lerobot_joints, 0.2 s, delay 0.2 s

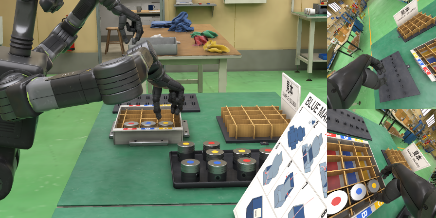R joints 119 40 -94 116 -103 63 -131, 504 -57 77, 2 1 -100, 84 55 2, 53, tips 15 12 124, 24 81 126, 6 80 126, -10 42 57, -22 41 52. L joints 131 69 -69 109 92 -103 39, 441 335 257, 0 0 -100, -100 1 0, 13, tips 15 -32 124, 23 -61 125, 6 -61 125, -10 -40 65, -21 -39 60. Torso joints 149. Base. Camera 233 -1532 486, 17 95 -26, 98 -18 -2
{"right_j1.pos": 119.2, "right_j2.pos": 40.0, "right_j3.pos": -93.6, "right_j4.pos": 115.7, "right_j5.pos": -103.2, "right_j6.pos": 63.4, "right_j7.pos": -131.2, "right_grip.pos": 55, "right_thumb_x.pos": 14.7, "right_thumb_y.pos": 12.5, "right_thumb_z.pos": 124.4, "right_index_x.pos": 24.2, "right_index_y.pos": 80.6, "right_index_z.pos": 125.6, "right_middle_x.pos": 5.9, "right_middle_y.pos": 80.5, "right_middle_z.pos": 125.7, "right_ring_x.pos": -10.3, "right_ring_y.pos": 42.1, "right_ring_z.pos": 57.4, "right_little_x.pos": -22.0, "right_little_y.pos": 41.1, "right_little_z.pos": 52.0, "left_j1.pos": 130.8, "left_j2.pos": 69.4, "left_j3.pos": -69.2, "left_j4.pos": 109.5, "left_j5.pos": 91.8, "left_j6.pos": -102.7, "left_j7.pos": 39.3, "left_grip.pos": 14, "left_thumb_x.pos": 14.7, "left_thumb_y.pos": -32.4, "left_thumb_z.pos": 124.4, "left_index_x.pos": 23.3, "left_index_y.pos": -60.5, "left_index_z.pos": 125.1, "left_middle_x.pos": 6.2, "left_middle_y.pos": -61.1, "left_middle_z.pos": 125.3, "left_ring_x.pos": -9.6, "left_ring_y.pos": -40.2, "left_ring_z.pos": 65.5, "left_little_x.pos": -21.2, "left_little_y.pos": -39.0, "left_little_z.pos": 59.8, "t1.pos": 149.3, "forward.pos": 0.0, "left.pos": 0.0, "turn_left.pos": 0.0}

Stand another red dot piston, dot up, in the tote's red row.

{"right_j1.pos": 122.4, "right_j2.pos": 44.9, "right_j3.pos": -93.6, "right_j4.pos": 114.5, "right_j5.pos": -103.8, "right_j6.pos": 70.6, "right_j7.pos": -123.7, "right_grip.pos": 61, "right_thumb_x.pos": 14.8, "right_thumb_y.pos": 9.6, "right_thumb_z.pos": 124.3, "right_index_x.pos": 24.2, "right_index_y.pos": 83.4, "right_index_z.pos": 125.5, "right_middle_x.pos": 5.9, "right_middle_y.pos": 83.8, "right_middle_z.pos": 125.6, "right_ring_x.pos": -10.3, "right_ring_y.pos": 41.3, "right_ring_z.pos": 62.8, "right_little_x.pos": -21.1, "right_little_y.pos": 39.1, "right_little_z.pos": 57.9, "left_j1.pos": 130.8, "left_j2.pos": 69.4, "left_j3.pos": -69.2, "left_j4.pos": 109.4, "left_j5.pos": 91.8, "left_j6.pos": -102.7, "left_j7.pos": 39.3, "left_grip.pos": 14, "left_thumb_x.pos": 14.8, "left_thumb_y.pos": -33.1, "left_thumb_z.pos": 124.4, "left_index_x.pos": 23.2, "left_index_y.pos": -60.5, "left_index_z.pos": 125.0, "left_middle_x.pos": 6.2, "left_middle_y.pos": -61.2, "left_middle_z.pos": 125.4, "left_ring_x.pos": -9.6, "left_ring_y.pos": -40.3, "left_ring_z.pos": 66.4, "left_little_x.pos": -20.8, "left_little_y.pos": -38.7, "left_little_z.pos": 59.2, "t1.pos": 149.1, "forward.pos": 0.0, "left.pos": 0.1, "turn_left.pos": 0.0}
